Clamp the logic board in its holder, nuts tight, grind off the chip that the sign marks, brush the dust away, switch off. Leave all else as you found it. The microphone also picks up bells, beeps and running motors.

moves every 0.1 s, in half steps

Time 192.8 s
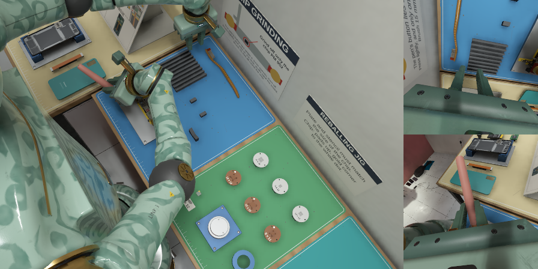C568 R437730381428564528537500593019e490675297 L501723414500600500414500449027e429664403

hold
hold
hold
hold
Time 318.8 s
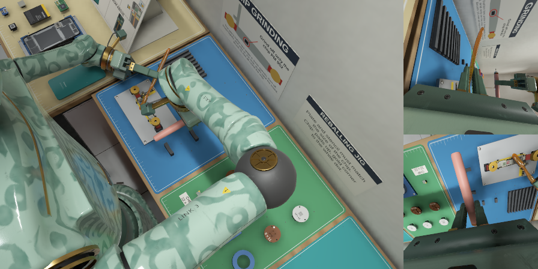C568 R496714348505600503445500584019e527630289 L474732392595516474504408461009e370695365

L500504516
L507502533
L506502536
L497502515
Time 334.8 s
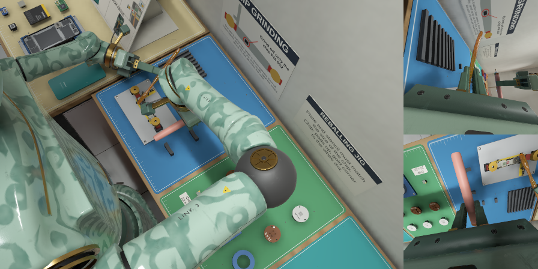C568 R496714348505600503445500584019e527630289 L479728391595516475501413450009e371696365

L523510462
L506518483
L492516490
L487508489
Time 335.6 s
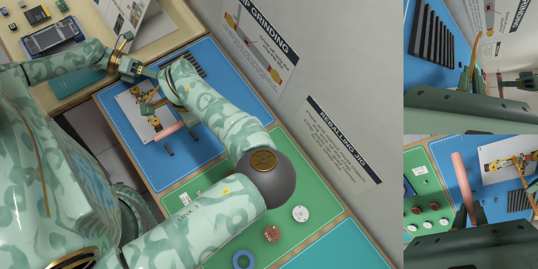C568 R495714348505600503445500584019e527630289 L481730390595516474501412452009e373697364

L501502513
L486502496
L480502484
L479504482
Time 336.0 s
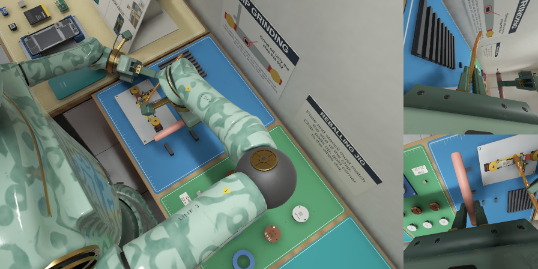C568 R496714348505600503445500584019e527630289 L479730389596515475502413452009e372697363

L489504497
L503502517
L511500528
L511502528
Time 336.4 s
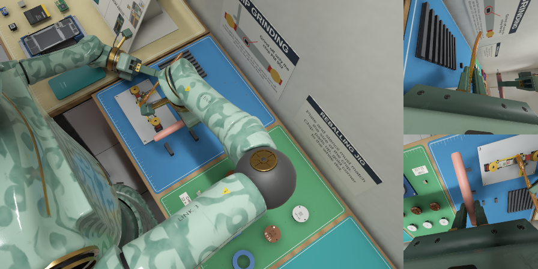C568 R495714348505600503445500584019e527630289 L480730392595516474501412452009e373696364

L501502513
L488502495
L481502486
L480502484
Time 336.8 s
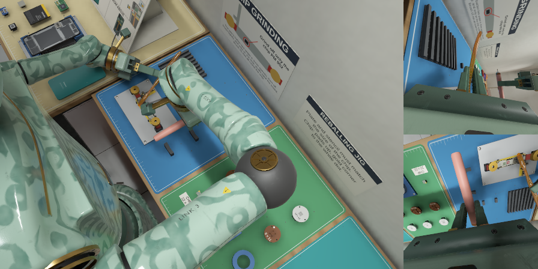C568 R496714348505600503445500584019e527630289 L478730391596515475502413451009e372696364

L490504499
L502502515
L511500528
L512500530
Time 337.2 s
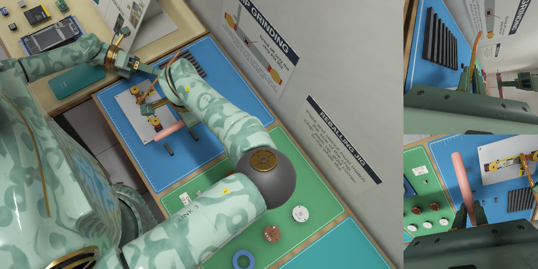C568 R495714348505600503445500584019e527630289 L479730394595516474501413452009e372696365

L501502513
L486502496
L480502484
L480502484
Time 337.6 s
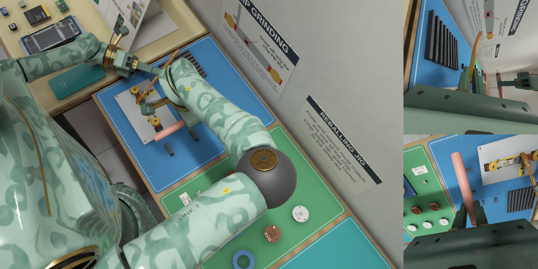C568 R496714348505600503445500584019e527630289 L477730393596516475502413451009e372696365

L490504499
L503502517
L512500525
L514498524
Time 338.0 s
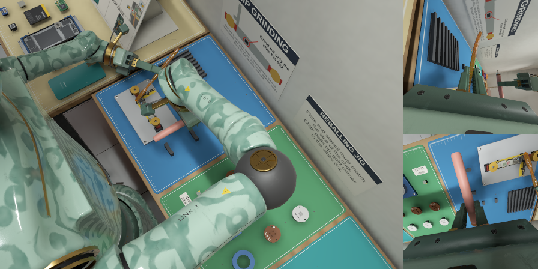C568 R495714348505600503445500584019e527630289 L477730396595516475501413452009e372696366

L506490506
L496478489
L495466482e472490499
L499464487e476488506
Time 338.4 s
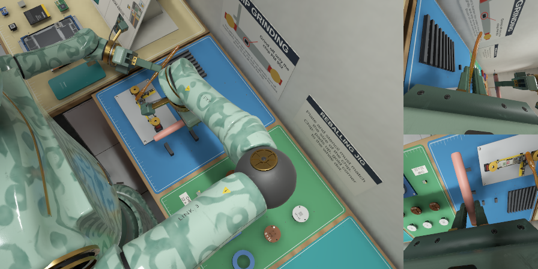C568 R495714348505600503445500584019e527630289 L477725394596516475501413450009e370695366

L502476495
L501490497
hold
hold
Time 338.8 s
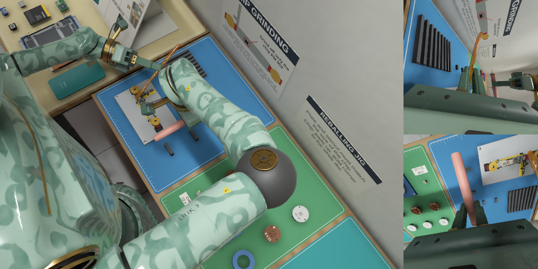C568 R496714348505600503445500584019e527630289 L477723394596516475501413450009e368694367

hold
hold
hold
hold
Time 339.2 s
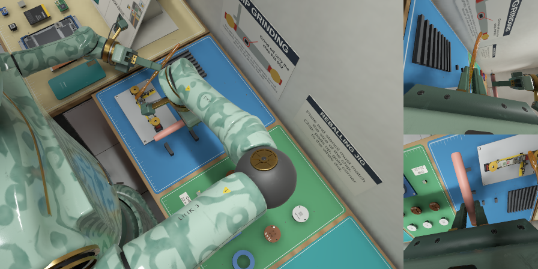C568 R496714348505600503445500584019e527630289 L477723394596516475501413450009e368694367

hold
hold
hold
hold
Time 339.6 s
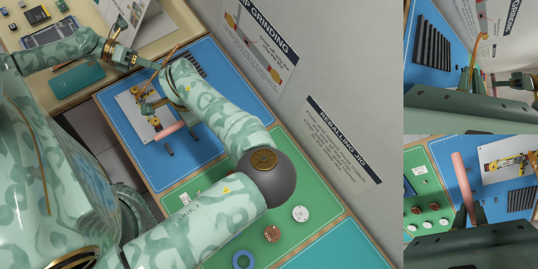C568 R496714348505600503445500584019e527630289 L477723394596516475501413450009e368694367

hold
hold
hold
hold
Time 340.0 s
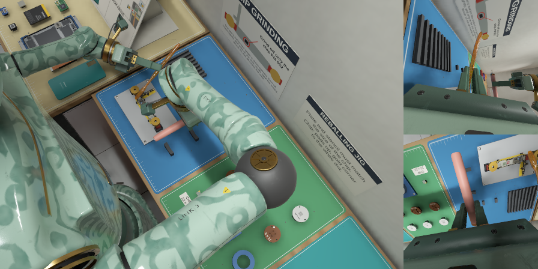C568 R496714348505600503445500584019e527630289 L477723394596516475501413450009e368694367

hold
hold
hold
hold
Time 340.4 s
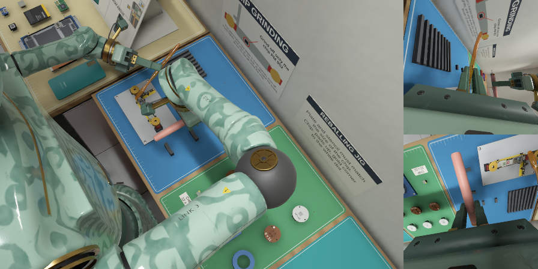C568 R496714348505600503445500584019e527630289 L477723394596516475501413450009e368694367

hold
hold
hold
hold
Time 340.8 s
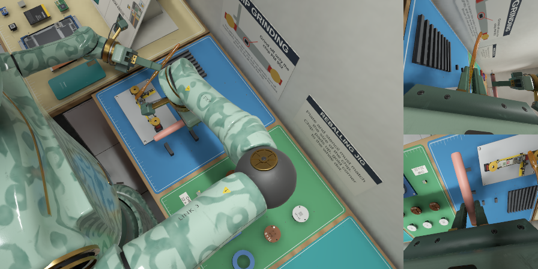C568 R496714348505600503445500584019e527630289 L477723394596516475501413450009e368694367

hold
hold
hold
hold
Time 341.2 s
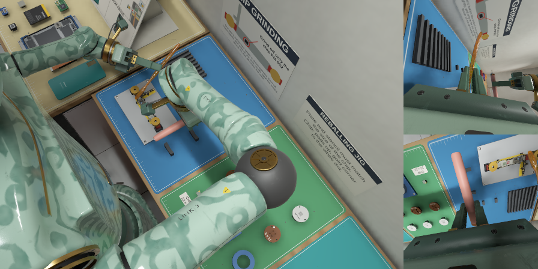C568 R496714348505600503445500584019e527630289 L477723394596516475501413450009e368694367

hold
hold
hold
hold
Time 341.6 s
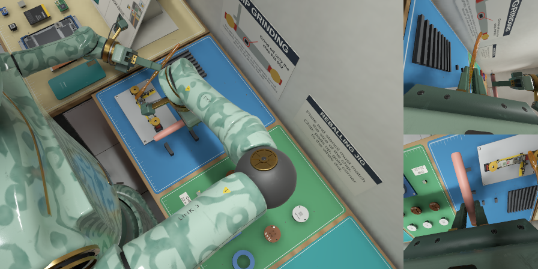C568 R496714348505600503445500584019e527630289 L477723394596516475501413450009e368694367

hold
hold
hold
hold
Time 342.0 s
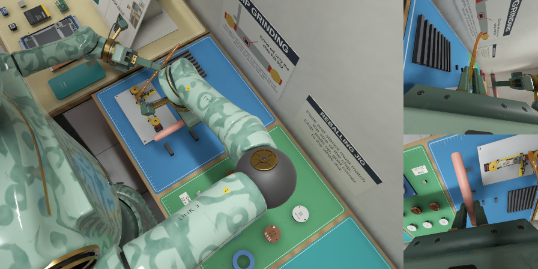C568 R496714348505600503445500584019e527630289 L477723394596516475501413450009e368694367

hold
hold
hold
hold
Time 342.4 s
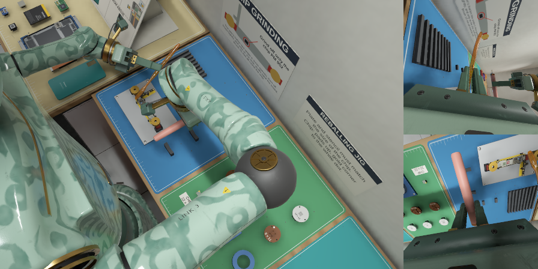C568 R496714348505600503445500584019e527630289 L477723394596516475501413450009e368694367

hold
hold
hold
hold
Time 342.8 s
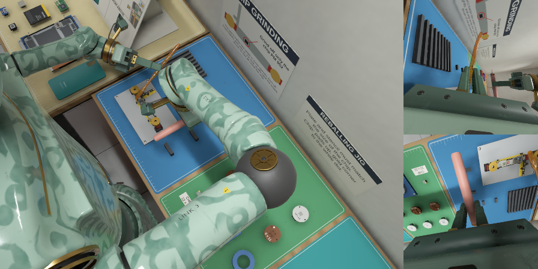C568 R496714348505600503445500584019e527630289 L477723394596516475501413450009e368694367

hold
hold
hold
hold
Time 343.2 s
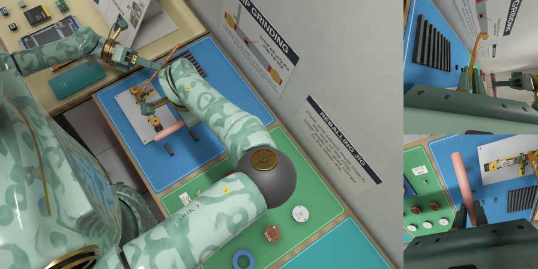C568 R496714348505600503445500584019e527630289 L477723394596516475501413450009e368694367

hold
hold
hold
hold
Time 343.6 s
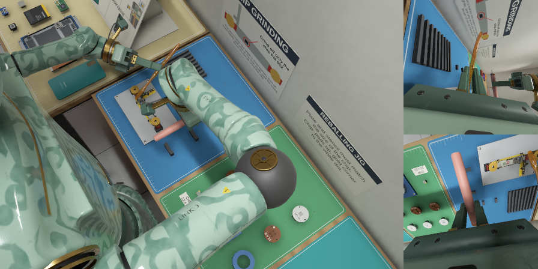C568 R496714348505600503445500584019e527630289 L477723394596516475501413450009e368694367

hold
hold
hold
hold
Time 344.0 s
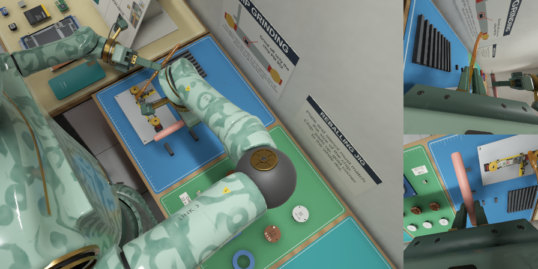C568 R496714348505600503445500584019e527630289 L477723394596516475501413450009e368694367

hold
hold
hold
hold
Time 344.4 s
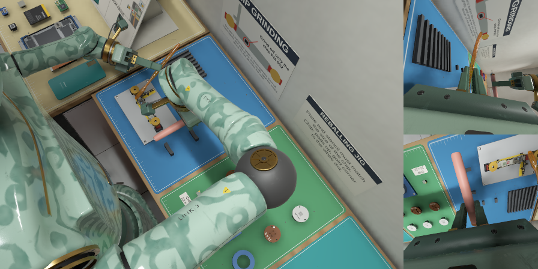C568 R496714348505600503445500584019e527630289 L477723394596516475501413450009e368694367

hold
hold
hold
hold
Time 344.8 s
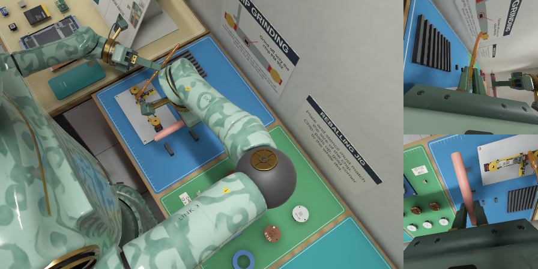C568 R496714348505600503445500584019e527630289 L477723394596516475501413450009e368694367

hold
hold
hold
hold
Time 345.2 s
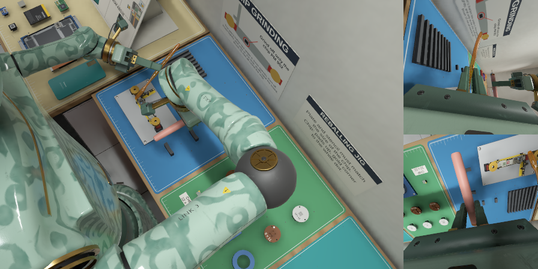C568 R496714348505600503445500584019e527630289 L477723394596516475501413450009e368694367

hold
hold
hold
hold
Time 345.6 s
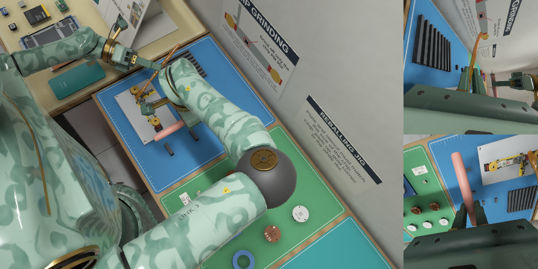C568 R496714348505600503445500584019e527630289 L477723394596516475501413450009e368694367

hold
hold
hold
hold
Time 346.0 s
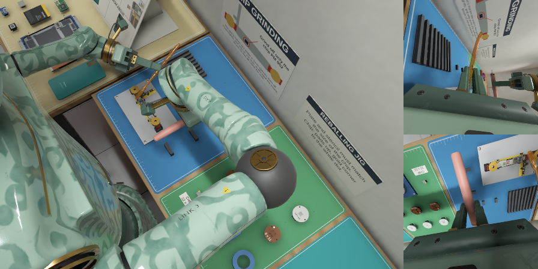C568 R496714348505600503445500584019e527630289 L477723394596516475501413450009e368694367

hold
hold
hold
hold
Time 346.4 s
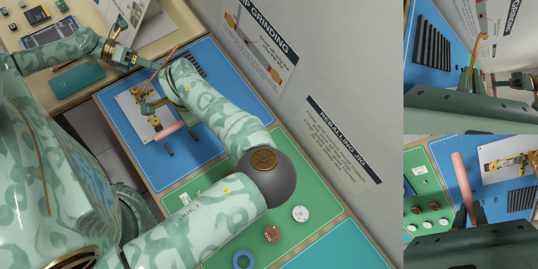C568 R496714348505600503445500584019e527630289 L477723394596516475501413450009e368694367

hold
hold
hold
hold
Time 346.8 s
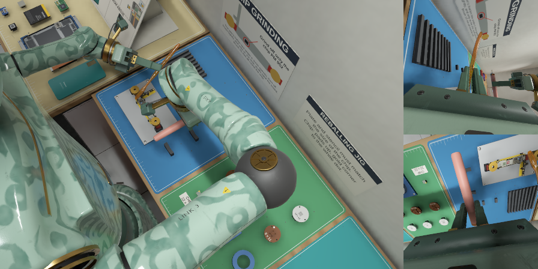C568 R496714348505600503445500584019e527630289 L477723394596516475501413450009e368694367

hold
hold
hold
hold
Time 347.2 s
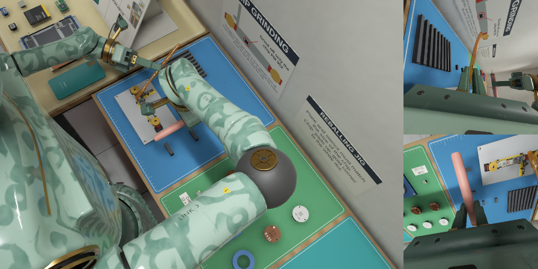C568 R496714348505600503445500584019e527630289 L477723394596516475501413450009e368694367

hold
hold
hold
hold
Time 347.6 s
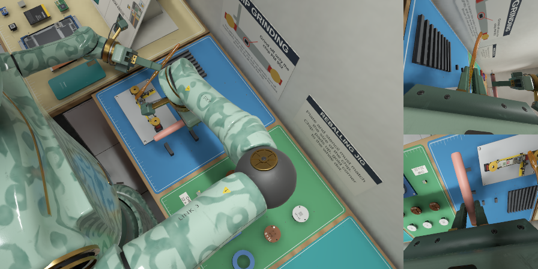C568 R496714348505600503445500584019e527630289 L477723394596516475501413450009e368694367

hold
hold
hold
hold
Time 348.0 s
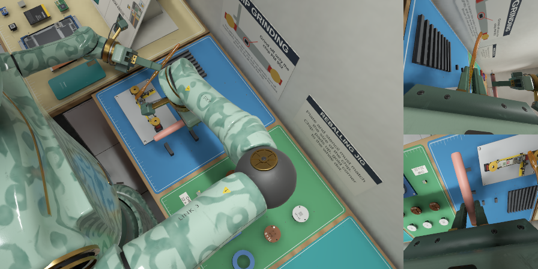C568 R496714348505600503445500584019e527630289 L477723394596516475501413450009e368694367

hold
hold
hold
hold
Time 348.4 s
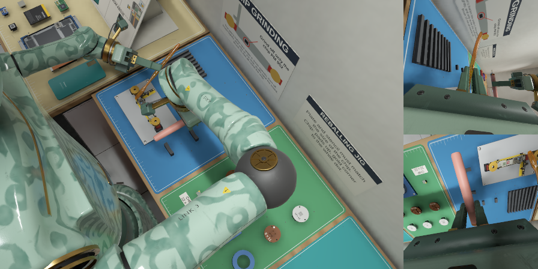C568 R496714348505600503445500584019e527630289 L477723394596516475501413450009e368694367

hold
hold
hold
hold
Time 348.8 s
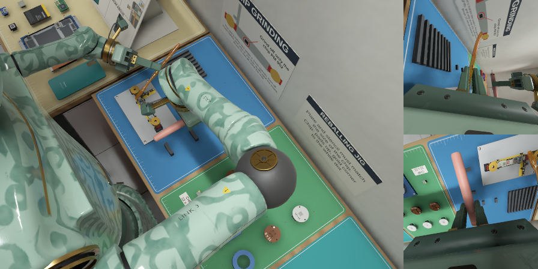C568 R496714348505600503445500584019e527630289 L477723394596516475501413450009e368694367

hold
hold
hold
hold
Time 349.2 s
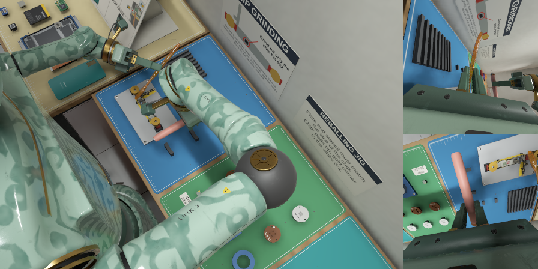C568 R496714348505600503445500584019e527630289 L477723394596516475501413450009e368694367

hold
hold
hold
hold
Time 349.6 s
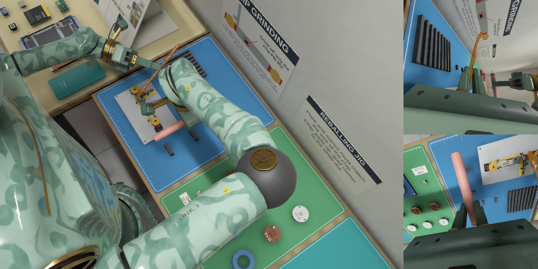C568 R496714348505600503445500584019e527630289 L477723394596516475501413450009e368694367

hold
hold
hold
hold
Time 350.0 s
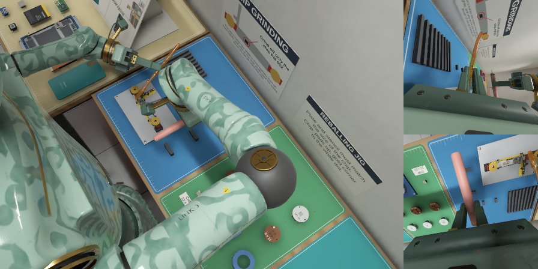C568 R496714348505600503445500584019e527630289 L477723394596516475501413450009e368694367

hold
hold
hold
hold
